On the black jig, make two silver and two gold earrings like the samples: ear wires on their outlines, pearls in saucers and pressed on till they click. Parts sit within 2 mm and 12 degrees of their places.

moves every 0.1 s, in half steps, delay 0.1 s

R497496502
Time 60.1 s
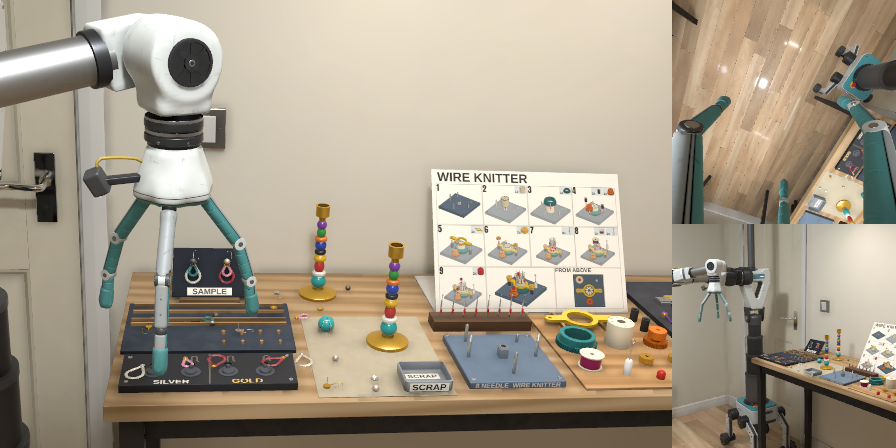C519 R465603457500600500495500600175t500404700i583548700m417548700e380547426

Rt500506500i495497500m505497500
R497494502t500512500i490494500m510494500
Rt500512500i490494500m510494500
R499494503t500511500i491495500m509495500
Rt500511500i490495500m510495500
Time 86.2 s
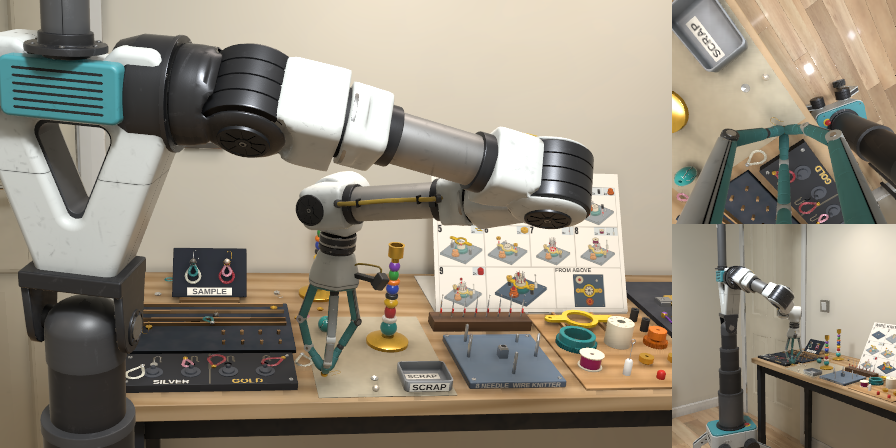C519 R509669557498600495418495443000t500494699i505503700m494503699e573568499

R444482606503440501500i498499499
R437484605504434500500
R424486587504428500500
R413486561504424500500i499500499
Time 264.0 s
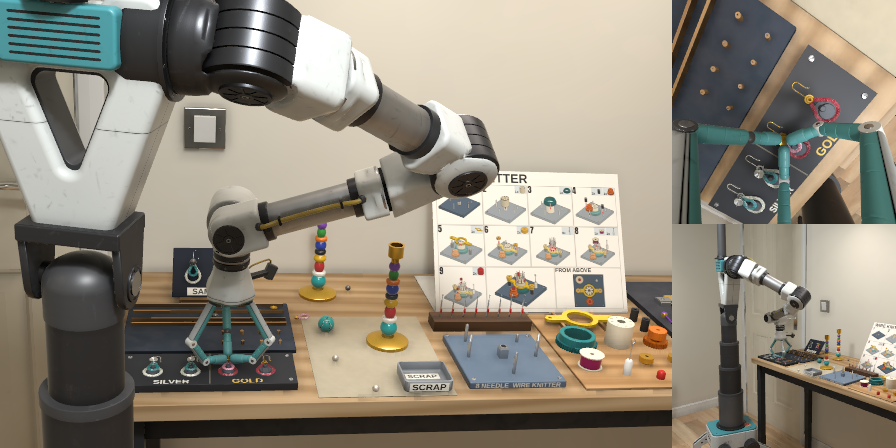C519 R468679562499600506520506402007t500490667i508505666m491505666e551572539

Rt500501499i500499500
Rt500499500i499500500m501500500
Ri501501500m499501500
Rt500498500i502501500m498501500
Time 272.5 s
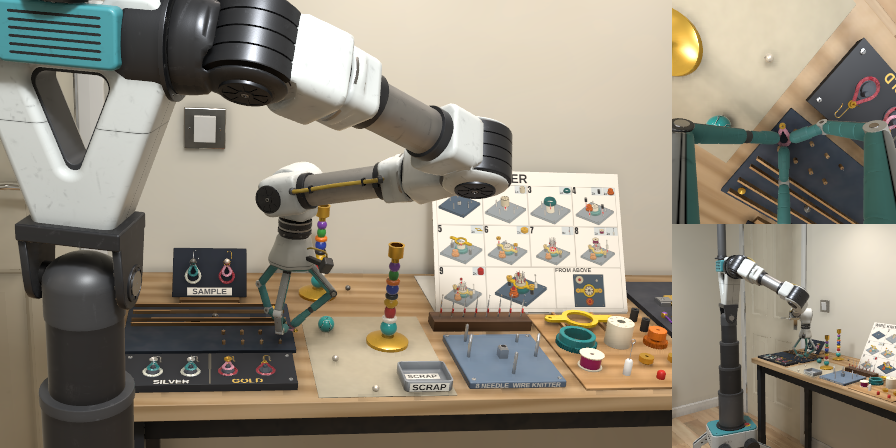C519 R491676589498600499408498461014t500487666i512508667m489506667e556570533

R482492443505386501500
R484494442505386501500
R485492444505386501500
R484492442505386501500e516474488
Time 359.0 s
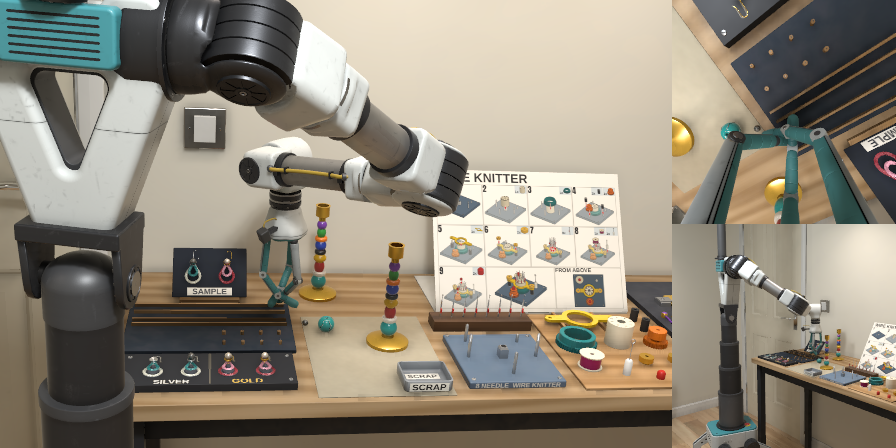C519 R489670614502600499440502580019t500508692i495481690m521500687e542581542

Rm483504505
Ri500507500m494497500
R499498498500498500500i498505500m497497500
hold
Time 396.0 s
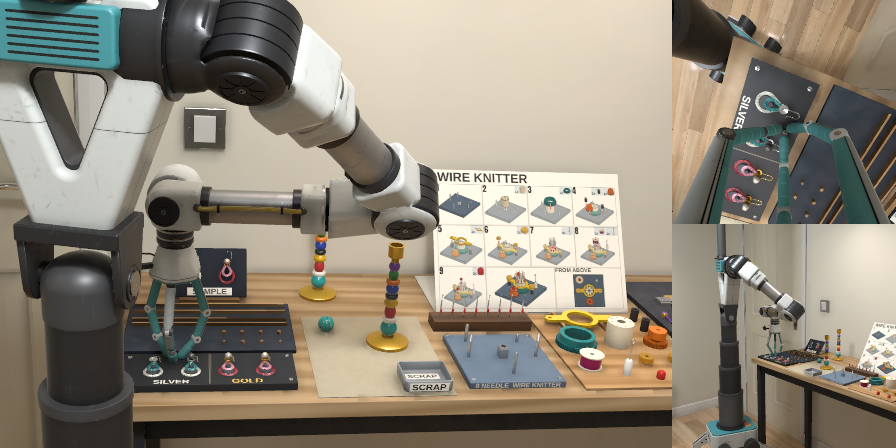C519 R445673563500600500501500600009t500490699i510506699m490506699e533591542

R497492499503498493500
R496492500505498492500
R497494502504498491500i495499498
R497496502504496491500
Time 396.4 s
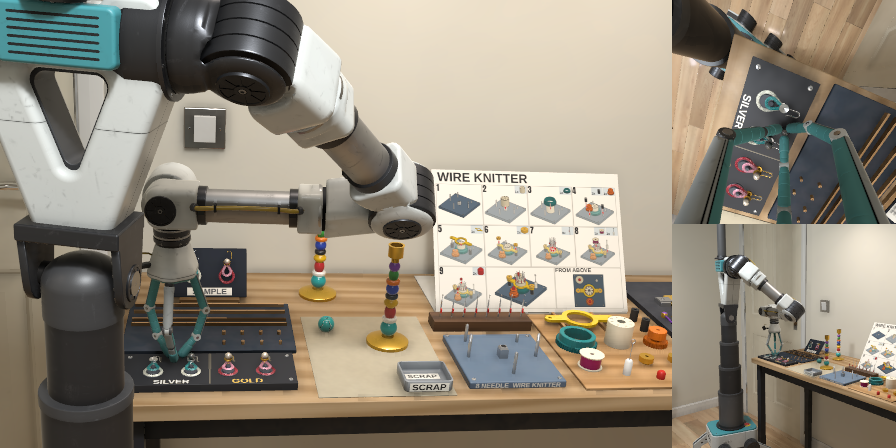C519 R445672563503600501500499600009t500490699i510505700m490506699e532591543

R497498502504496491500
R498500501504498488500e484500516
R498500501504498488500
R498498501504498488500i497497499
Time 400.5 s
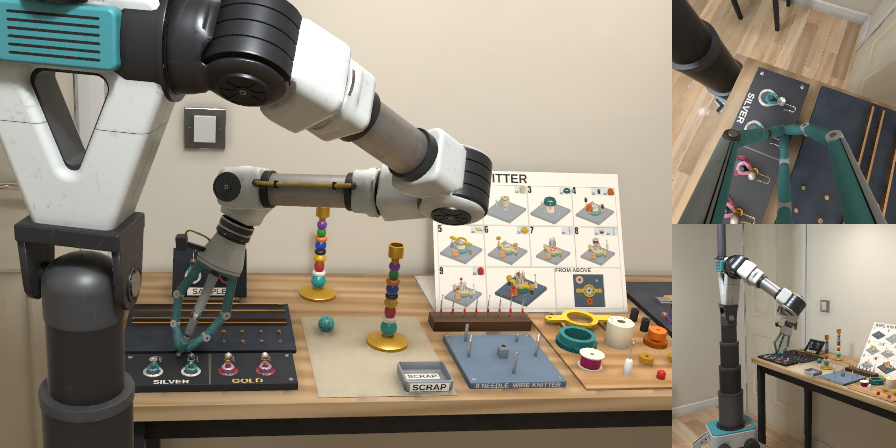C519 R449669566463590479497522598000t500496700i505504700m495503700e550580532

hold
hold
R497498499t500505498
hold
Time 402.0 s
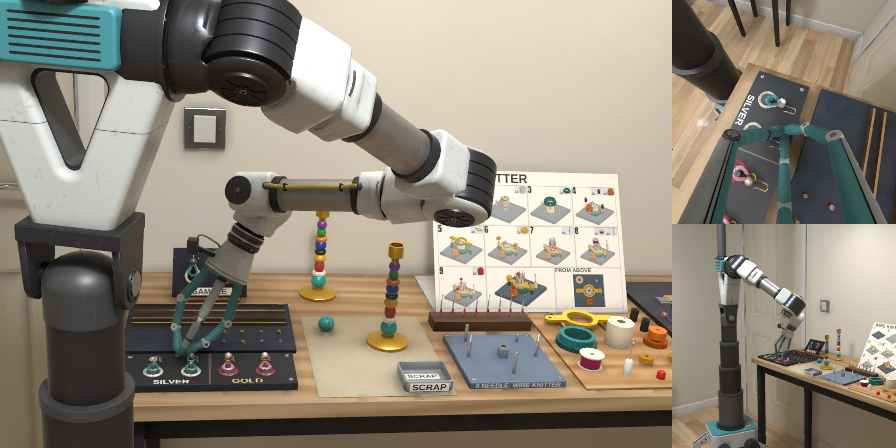C519 R448671565456587476496525597000t500495700i505504700m495504700e551581531

Rt500508497i491495496m509494496
Rt500509497i490494496m510494496
hold
Rm510493496
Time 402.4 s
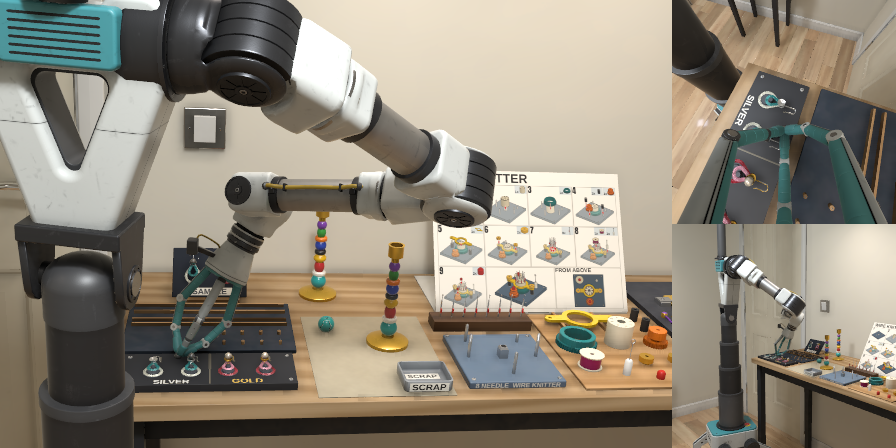C519 R448671565456587476496525597000t500496699i505504700m496503700e550581531

hold
hold
R495500496503500493500t500510497
R492498495506500487500
R490498494510500482500
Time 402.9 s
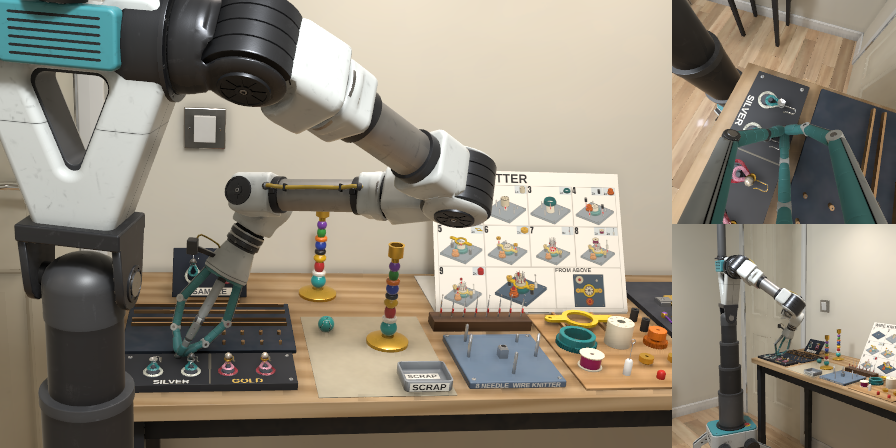C519 R448671565457587476496525597000t500496700i505503700m496503700e550581531

R490496494510502478500
R489496493513500476500
R487496494512500474500
R487498494512500474500
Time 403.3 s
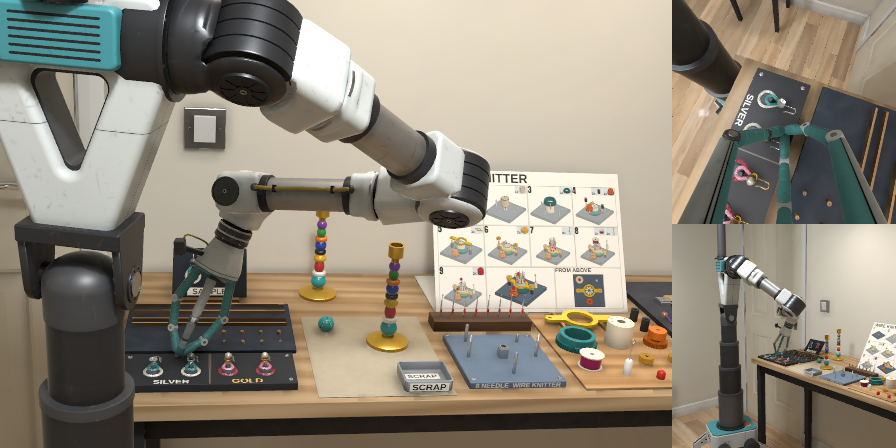C519 R448671565466592481498520598000t500496700i505504700m496503700e548582533

R487498494512500474500
R487498494512500474500
R487498494514500473500
R487498494514500473500
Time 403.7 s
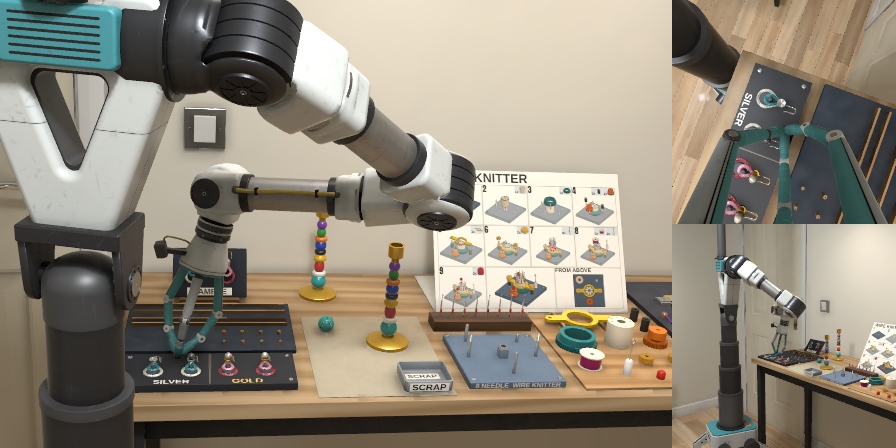C519 R447671565479597487501514599000t500496700i505504700m496504700e544585537

R488500491514500473500
R489500493512500474500e463514527
R489500493512500474500e459514529
R487500494512500474500e456516528
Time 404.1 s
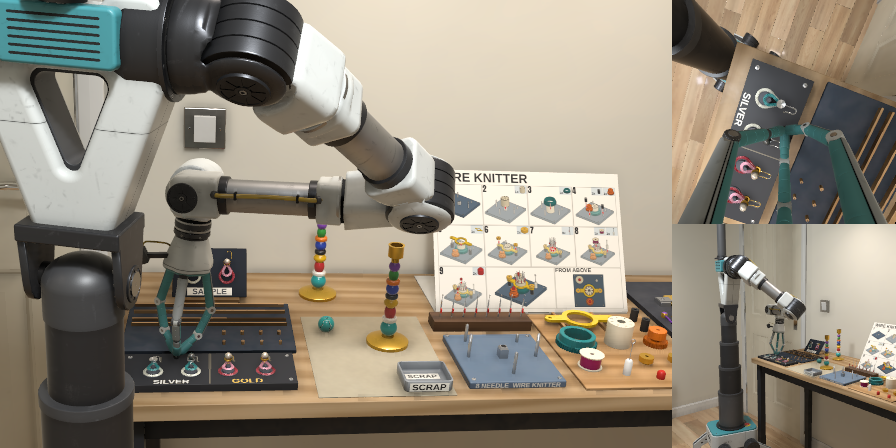C519 R446671564492600494502506600000t500496700i505504700m496504700e538588541

R486502492514500473500e454518528
R489502493514500473500
R489502493514500473500
R489502493512500474500
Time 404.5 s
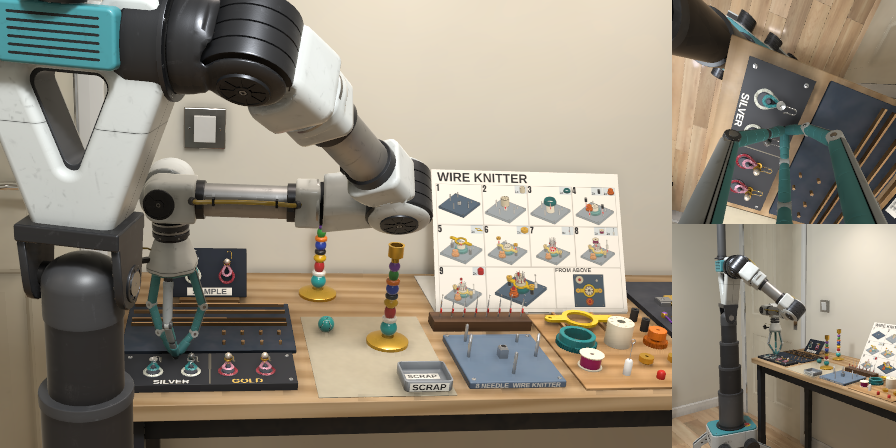C519 R445671564506600501502499600000t500496700i505504700m496504700e530590546

R489502493512500474500
R489502493514500473500
R489504493514500473500
R487504494514500473500e441506530
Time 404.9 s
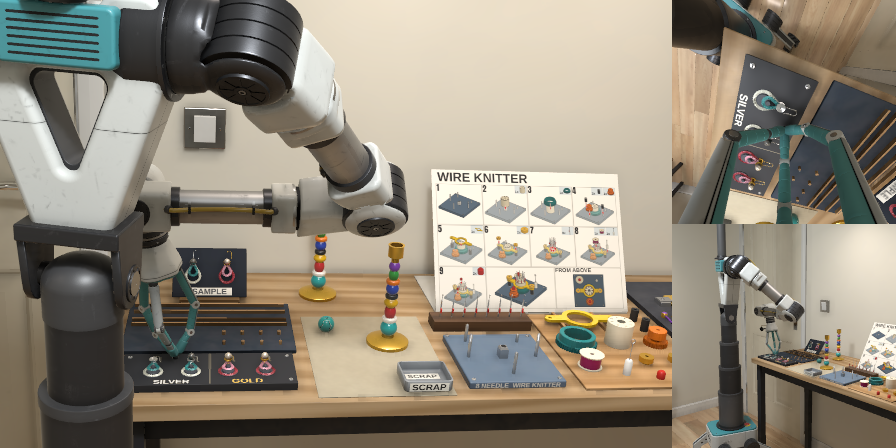C519 R445671563519598507502492600000t500496700i505504700m496504700e521594549

R489504493512500474500e439492541
R490504494512500474500e436482550
R490504494512500474500e433478552
R490504494512500474500e429474549
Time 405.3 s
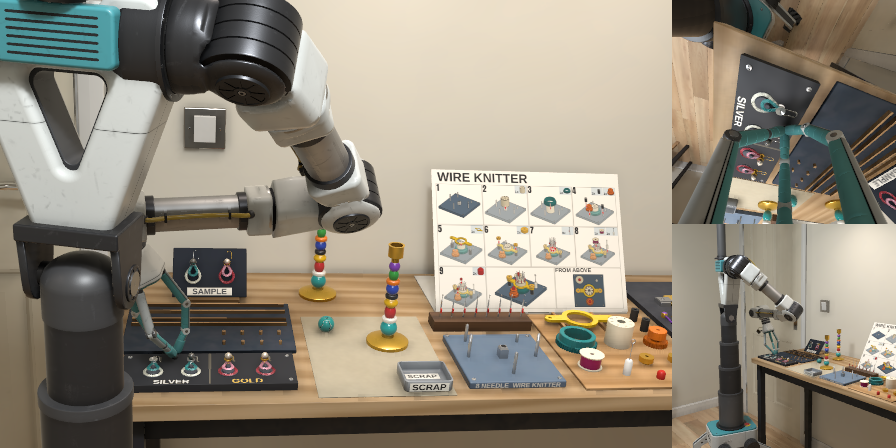C519 R444671563533593514500485599000t500496700i505504700m496504700e511594555

R490504494512500474500e425474547
R490506494513500476500e422474542
R490506494513500476500e420476538
R491506493512500477500e428482527
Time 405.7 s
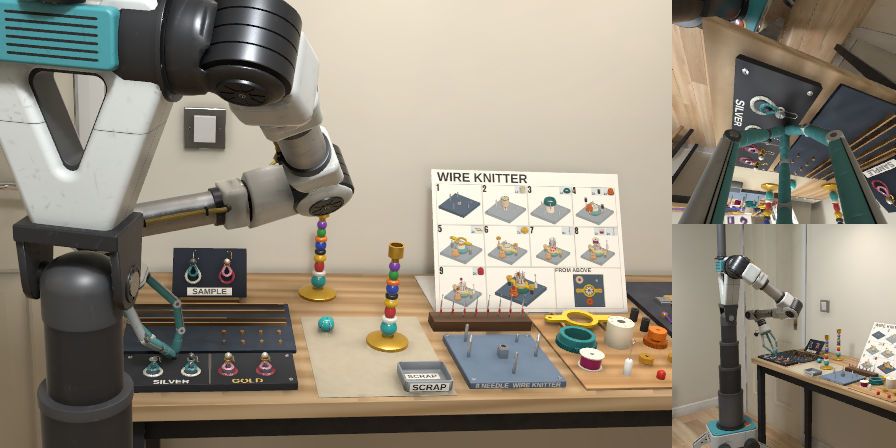C519 R443671563545587521497478598000t500496700i505504700m496504700e499590562

R492504495511500479500e438490516
R495504496507502484500e458496508
R496502498
R499498498502500496500e488492507
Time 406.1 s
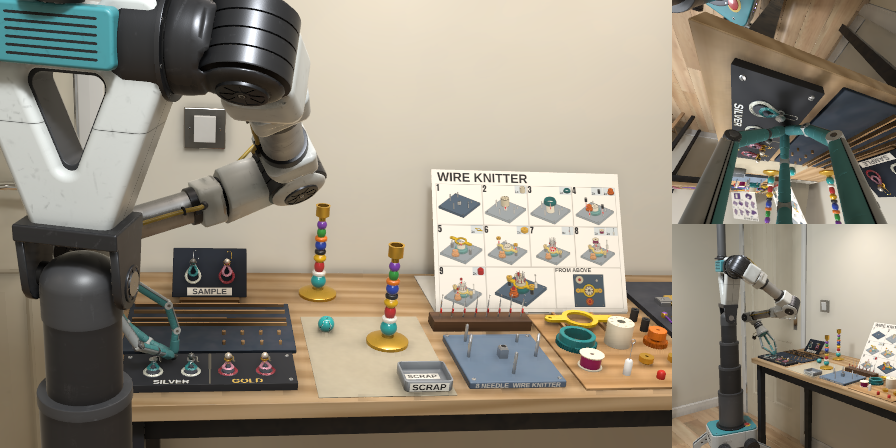C519 R443671562554580526495473596000t500496700i505504700m495504700e488588566

R497496499e493484511
hold
R497496499t500506498i493495497m508494497
R496494498i494495497m507495497e496488509
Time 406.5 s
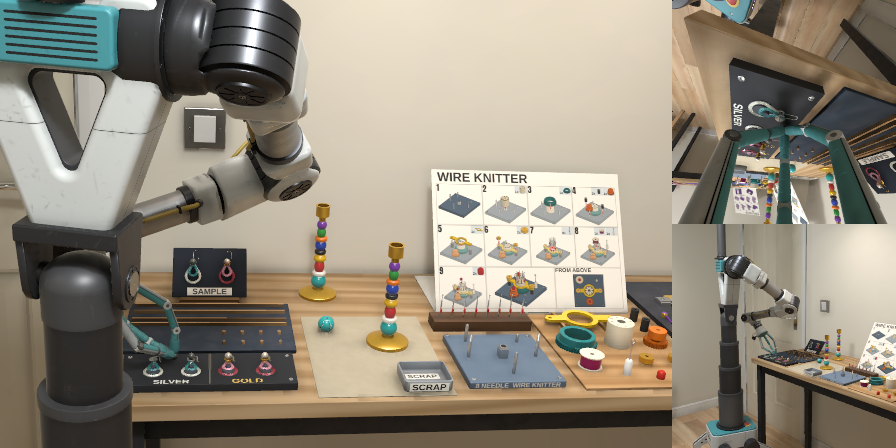C519 R443671563556579526494472596000t500496700i505504700m496504700e486587567

R493490497t500506498e491482512
R491488496e487476517
R490488494t500507497i492495497m508494496e484476516
Rt500508497i491494496m509493496e488482512
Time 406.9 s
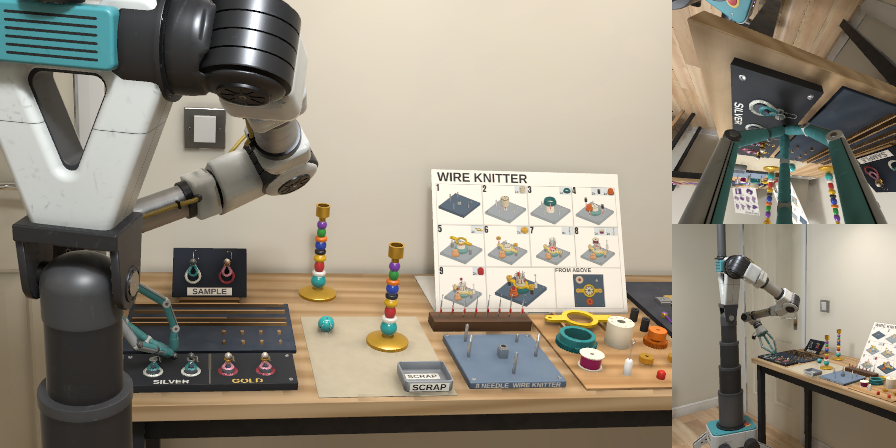C519 R442670562556579527494472596000t500496700i505504700m495504700e485584568

Ri490494496m510493496
Rt500509497m510493495
Rt500506498i494496498m507495497
Rt500505498
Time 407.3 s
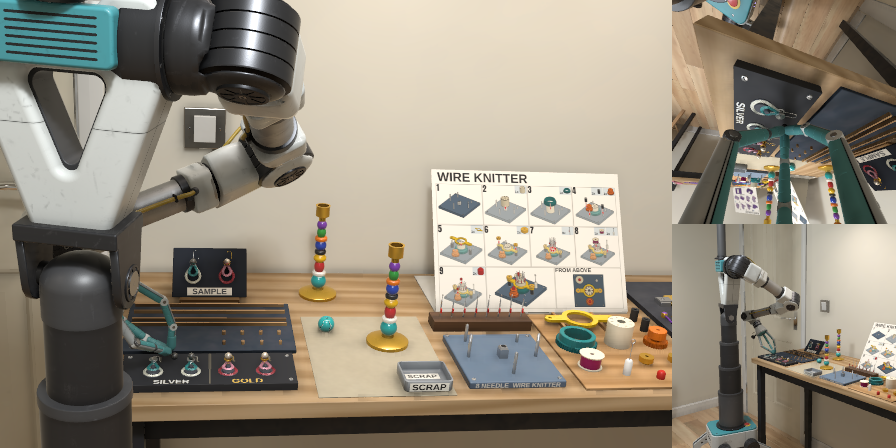C519 R442669562556579526494472596000t500496700i505504700m496504700e483582570

Rm506495497
hold
Rm506496497
Rt500505498
R500496500499500505500e512486509
R503494501496500512500e525472515
R508492502491500520500e547454523
R511492503487498529500e570450519
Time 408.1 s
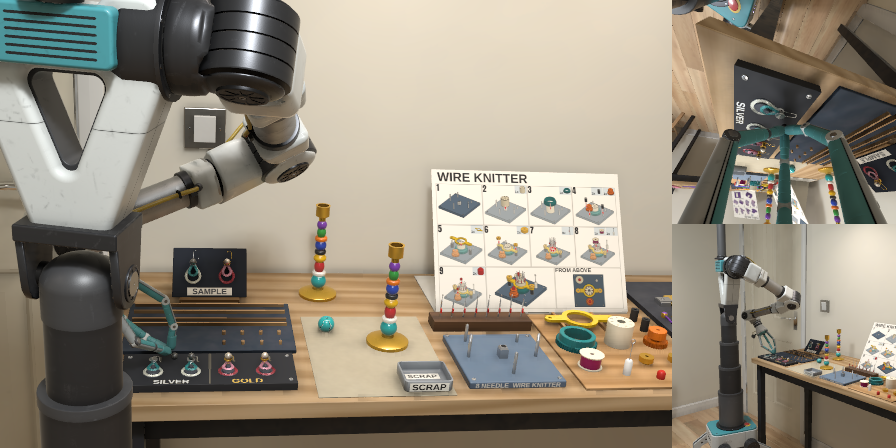C519 R442669562553581525495473596000t500496700i505504700m495504700e485581571

R514492503485498533500e591452511
R514490503482498536500e608458501
R514490503482500536500t500500498i497498498m502498498e611464492
R512490504483500538500t500493499i504502499m495502499e615468482
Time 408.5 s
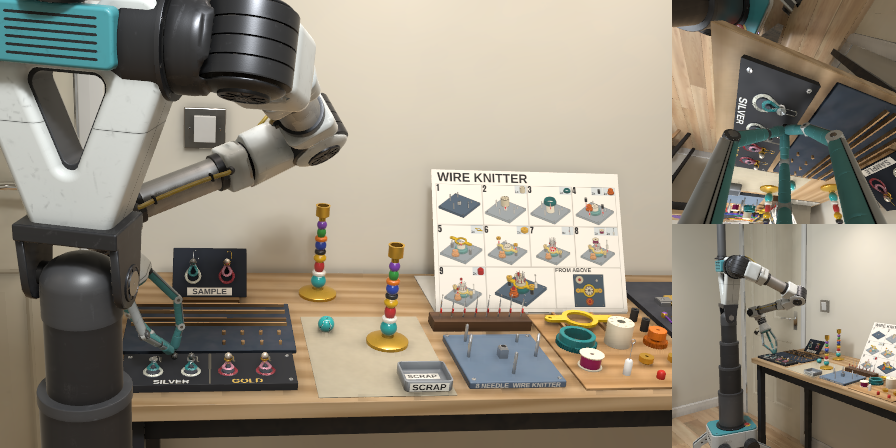C519 R443669562538591519498481598000t500496700i505504700m495504700e497574573

R513492506483500538500t500488500i508504500m491505500e616468475
R514494508482500536500
R514496508482500536500
R512496509482500536500t500499500
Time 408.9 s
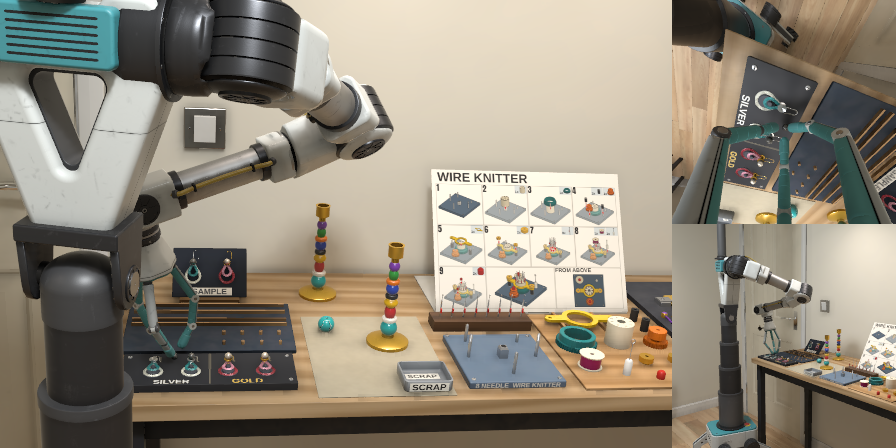C519 R444669563519598509501491600018t500484699i513507700m487508700e514569570

R510496508485500533500
R509496507489500525500t500501500
R504496502493500516500m500499500
hold
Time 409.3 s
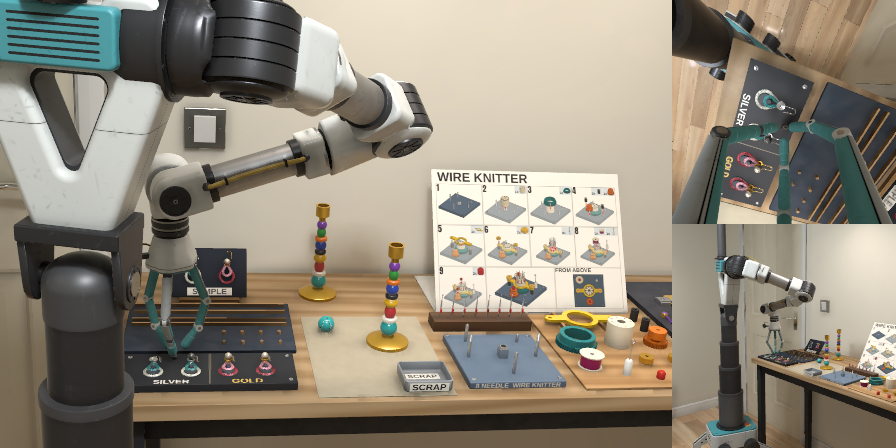C519 R445668564502600501502499600019t500484699i513508700m486509700e528565564

R497498499
hold
hold
hold
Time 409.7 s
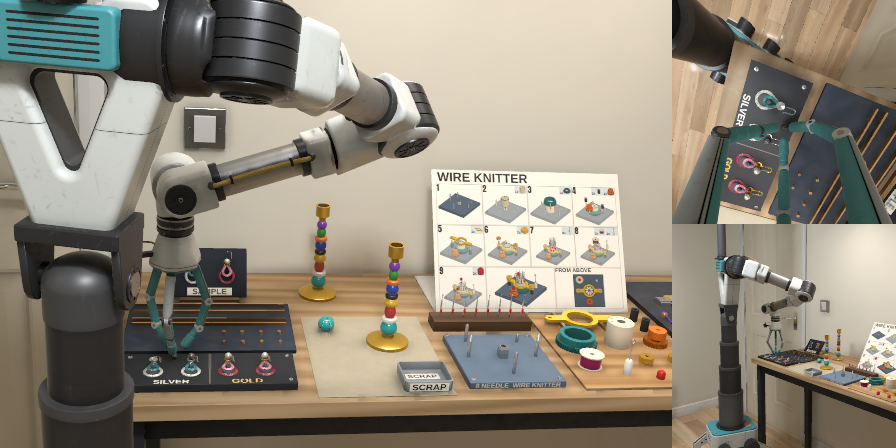C519 R445668564500600500502500600018t500484699i513508700m486508700e531565563

R499508498
R499518498
R498526497
R498526497
R497518499
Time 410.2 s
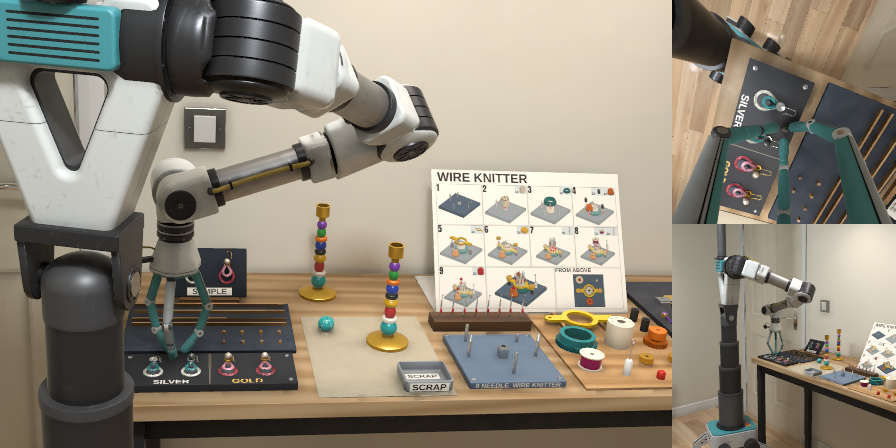C519 R445671564500600500502500600018t500484699i513508700m486508700e531566562

R497510499
hold
Rt500502500i497499500m503499500
Rt500505500i495498500m505498500
hold
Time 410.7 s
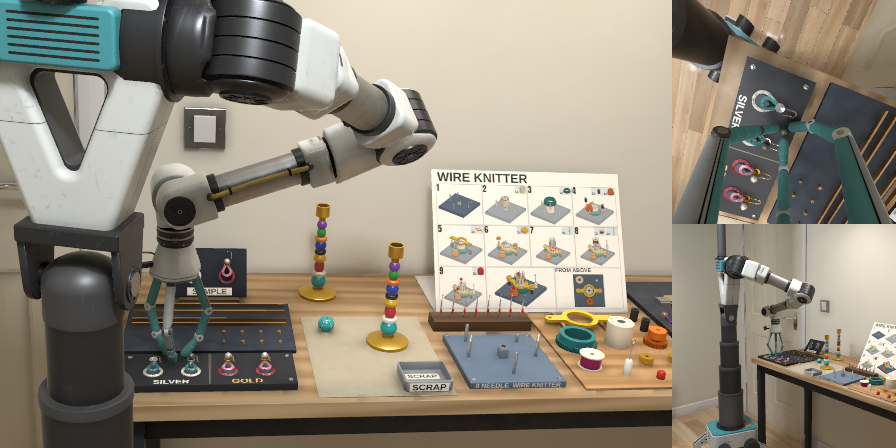C519 R445673564500600500502500600018t500485699i513507700m486507700e530568562

Rt500505500i495497500m505498500
Rt500505500i496497500m505498500
Rt500501499i498498499m502499499
Rt500502499i496497498m504498498
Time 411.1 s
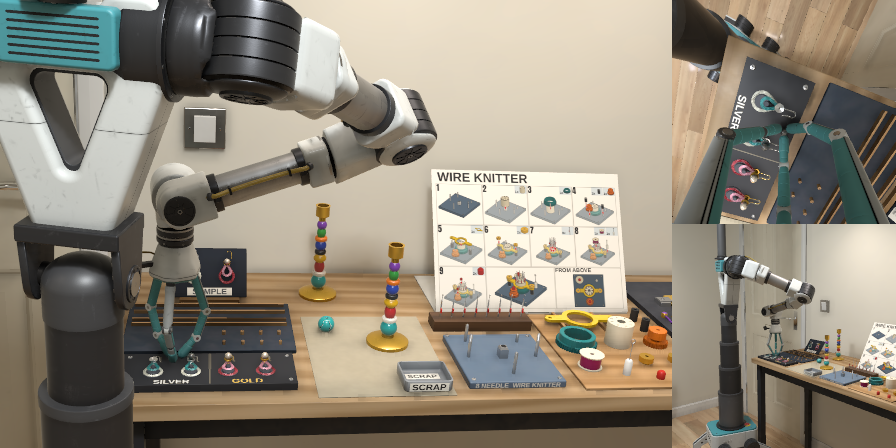C519 R445673564500600500502500600009t500490700i509506700m490506700e530568562

hold
Rm503498499
Ri496498499
hold
hold
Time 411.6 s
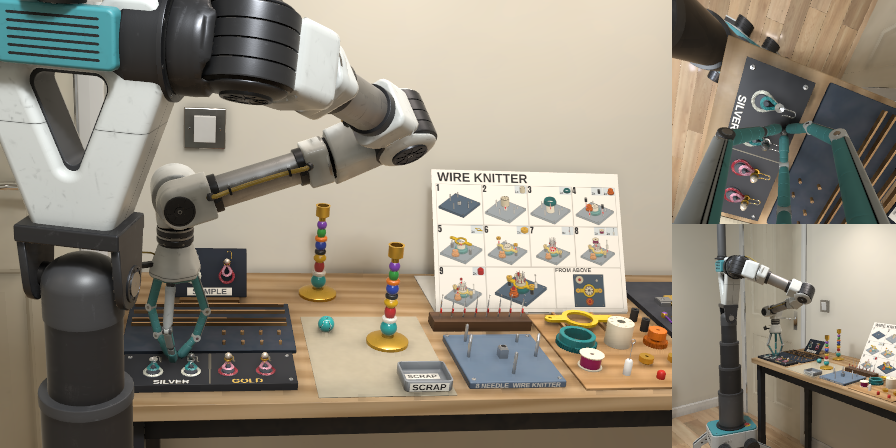C519 R445673564500600500502500600008t500489699i509505699m491505699e530568562

R500486496
R497472495e504478507
R479460485500492500500e490480515
R460460472500486500500e474486523
R452474466500482500500
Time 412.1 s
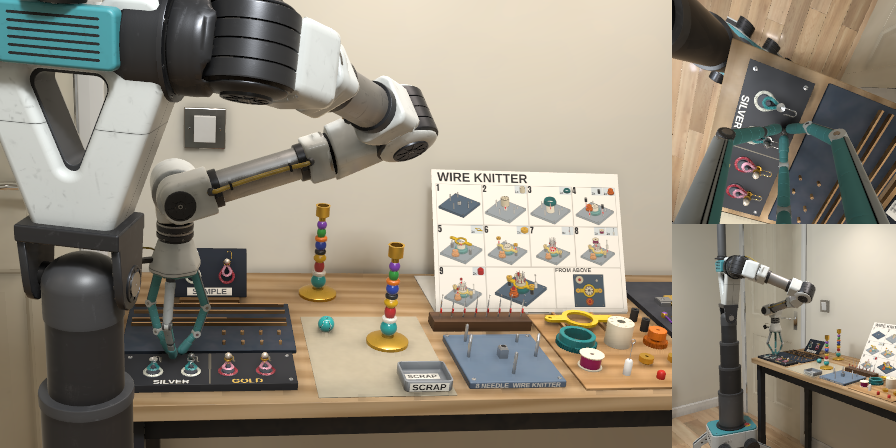C519 R445670563500600500501500600009t500489699i509505700m490505699e530566563

R457490467499484498500
R471500475
hold
R491500493500498500500
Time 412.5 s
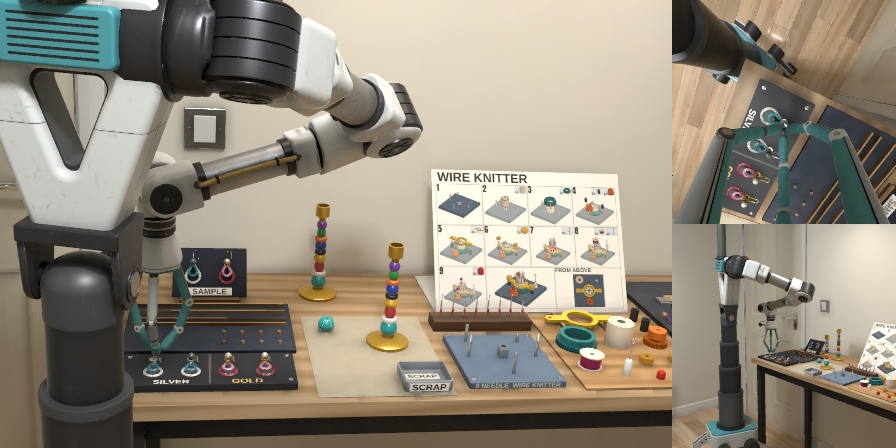C519 R438667559500600500493500600009t500489699i509505700m490505699e524566566

hold
hold
hold
hold
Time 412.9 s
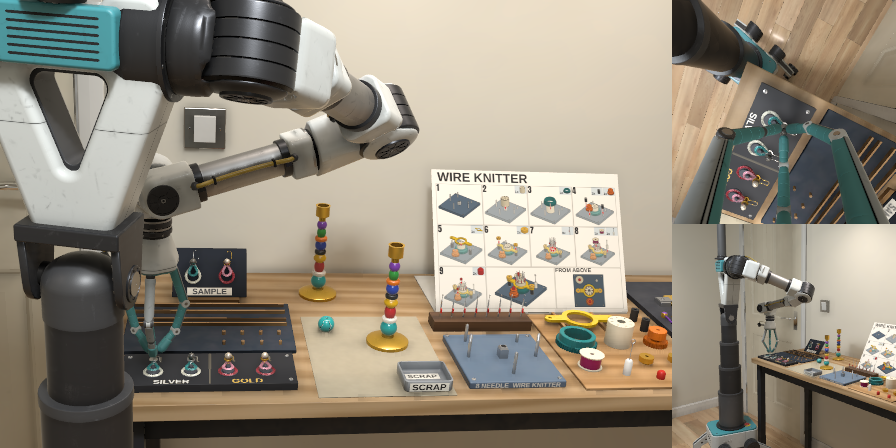C519 R437667558500600500492500600009t500489699i509505700m490505699e524567566

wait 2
R499502498t500504498i495497498m505497498
R499506498i494496498m506497498
R499512498
R497514499
R497512499t500504499
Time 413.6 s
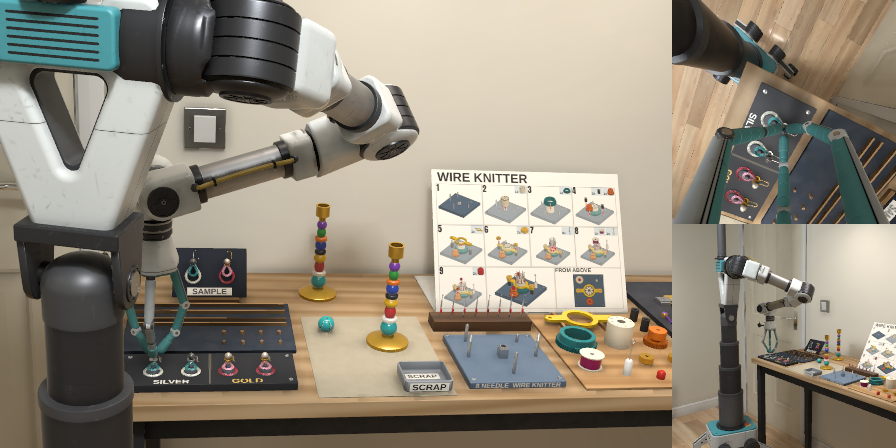C519 R438668558500600500492500600008t500490699i509505700m491505699e524567566

hold
hold
hold
Rt500503499i496498498m504498498
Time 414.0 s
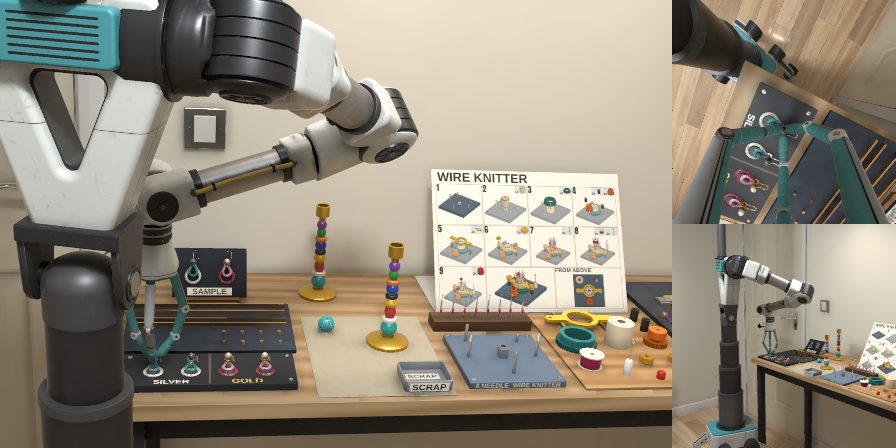C519 R437670558500600500492500600007t500490699i509505700m491505699e523568566

Rt500501500i499499500m501499500
Rt500499500i501500500m499500500
Rt500498500i501501500m499501500
Rt500498500i502501500m498501500
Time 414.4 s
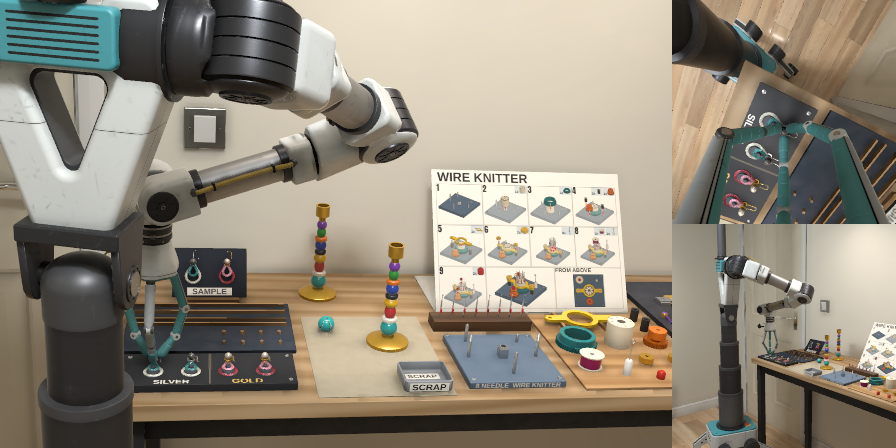C519 R437670558500600500492500600010t500489699i510506700m489506700e523568566

Rt500498500
R498496497
R498488497i502501500m499501500
R498480497t500502501i496498500m503498500
R499482498t500504501i495497500m505498500
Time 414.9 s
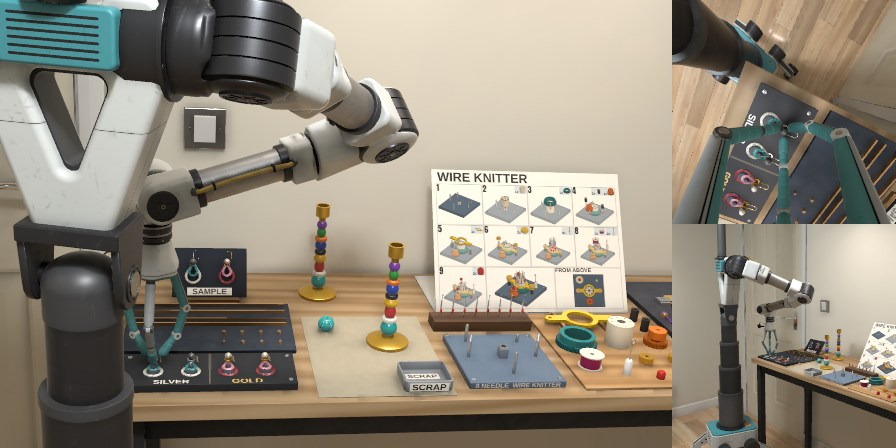C519 R437669558500600500492500600014t500487699i512507700m488507700e523568566

R499488498
Rt500506500i495497500m505497500
Rt500506500i495497500m505497500
Rt500506500
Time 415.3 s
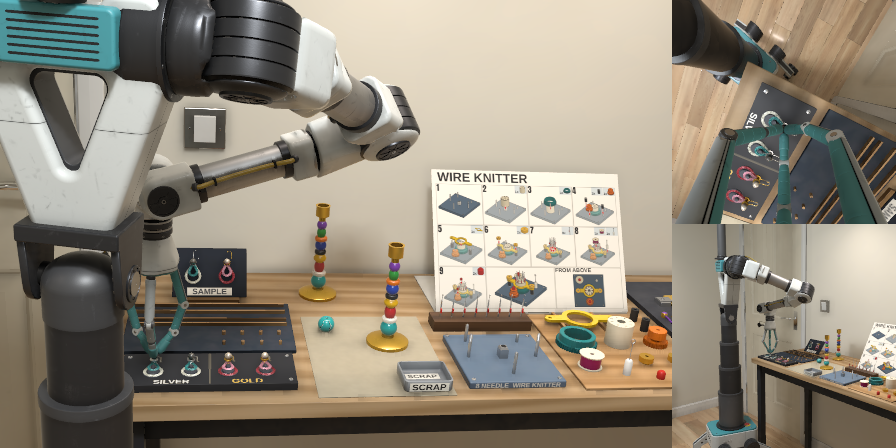C519 R438668558500600500492500600001t500493700i506503700m494504700e524567566

R499500498t500507497i490494496m509495496
R499508498t500507497i491495496m508495497
R499514498
R498522497
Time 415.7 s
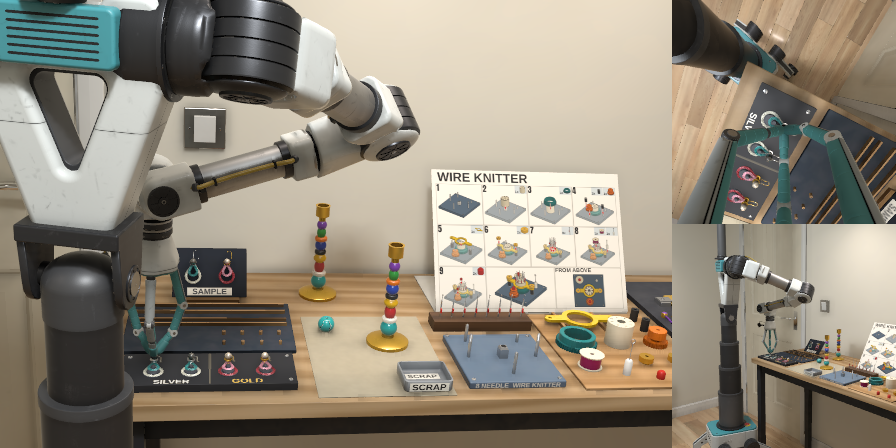C519 R438668558500600500492500600000t500495700i505503700m495503700e524567566

R498524497t500509497i488493495m511494495
R500524496
hold
R501520497m512493496
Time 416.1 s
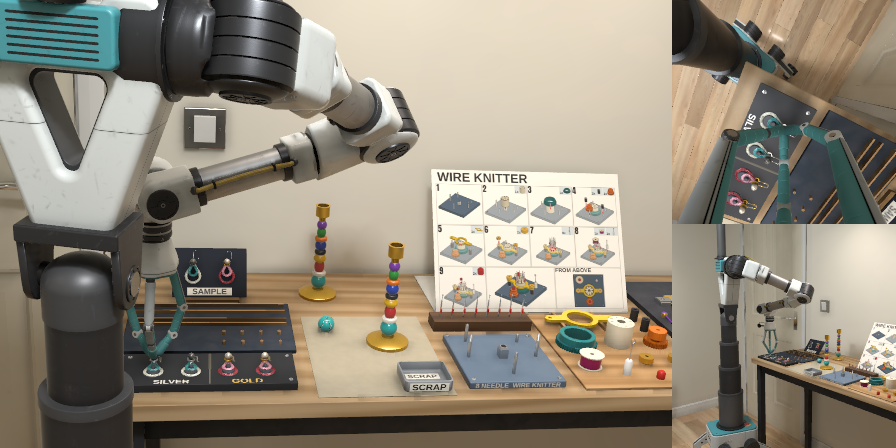C519 R437669558500600500492500600000t500495699i505503700m494503699e524568566

hold
hold
hold
R501506497
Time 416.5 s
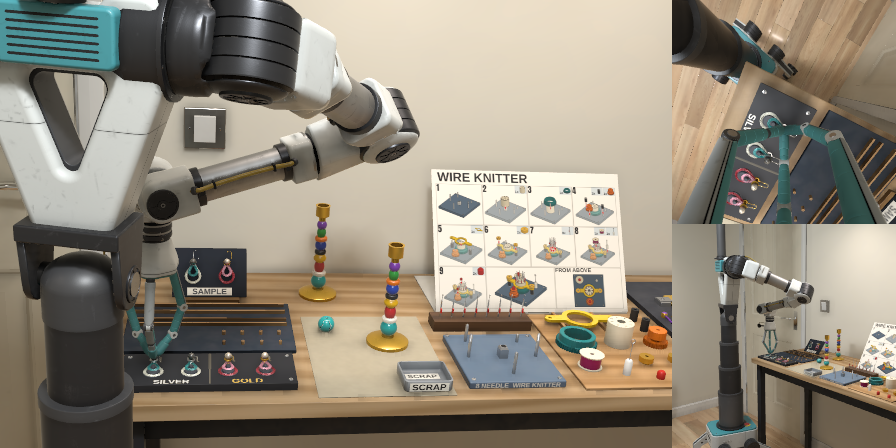C519 R437669558500600500492500600000t500495699i505503700m494504699e524568566

R501490497e504488502
R501472497e508478505
R500454500t500506498i491495497m508495497e510468508
R505432516t500501500i498500499m503498499e520452509
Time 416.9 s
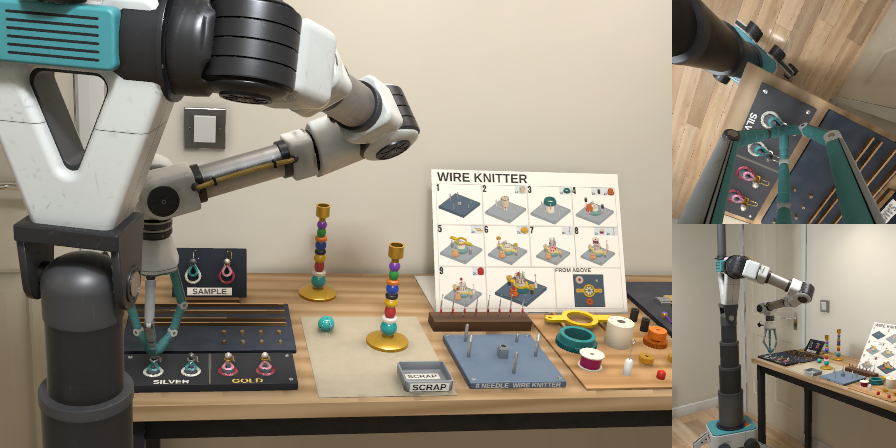C519 R438666558500600500492500600000t500496699i504502700m495503700e524566566

R513416537t500496500i503502500m497501500e527434510
R522406564t500491500i507504500m493504500e536420506
R528404581t500487499i511506499m489506499e539414502
R526424578t500484500i514508500m486508500e532428499
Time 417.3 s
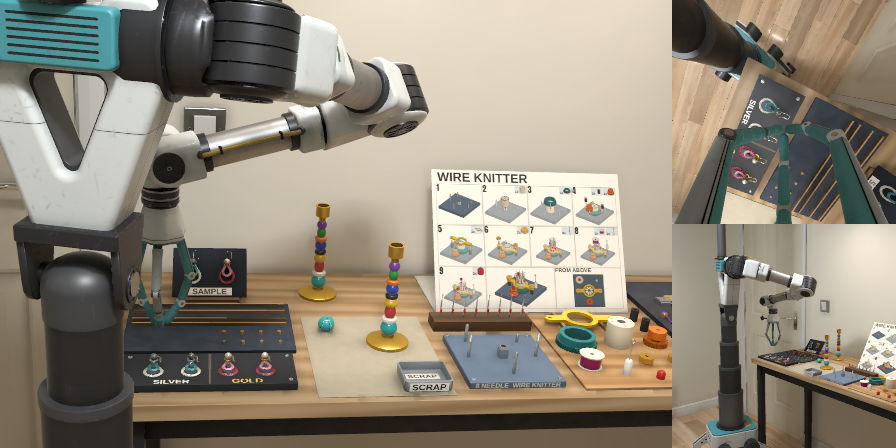C519 R440654564500600500492500600009t500489700i509505700m490505700e527559568

R520450560t500483500i515509500m485509500e524450497
R512474535t500488500i512507500e517470497
Rm494504500
R501494506t500498500
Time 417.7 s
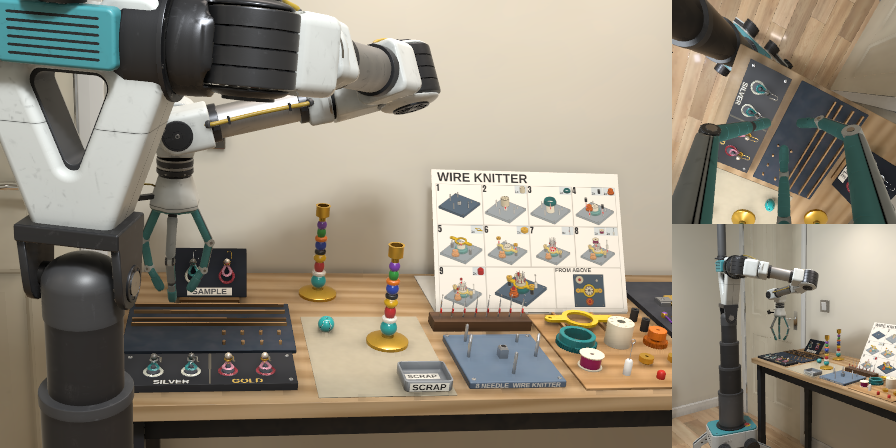C519 R443647574500600500492500600047t500470699i526515700m474515700e531549568

R498498501
hold
hold
hold
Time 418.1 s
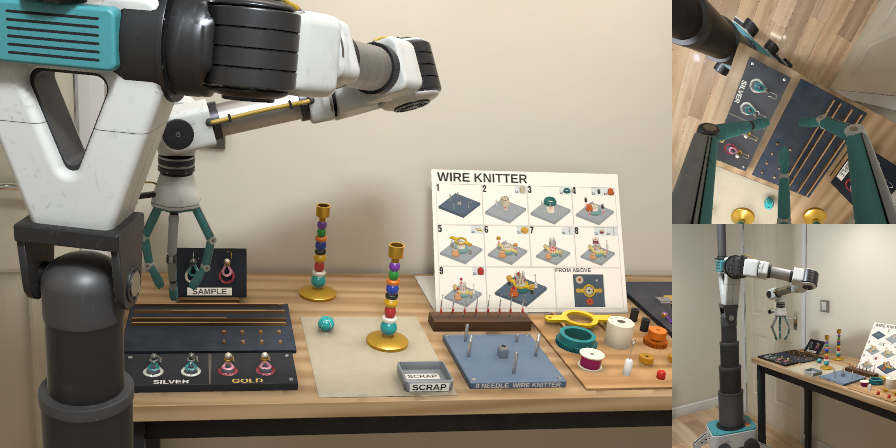C519 R444646574500600500492500600050t500469699i528516700m473516700e531548568

hold
hold
hold
hold
